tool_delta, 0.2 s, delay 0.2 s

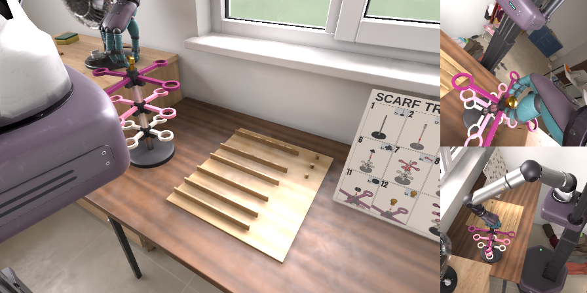R -249 241 703, -1 100 0, -43 0 -90, 31, tips 15 24 125, 24 70 125, 6 69 125, -10 40 66, -22 40 59. Base. Camera 563, -2 61 79, 100 3 0

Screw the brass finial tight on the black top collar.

R500500500501501500490t500507499i500495500m500496500r500500500l500500500 B500500500
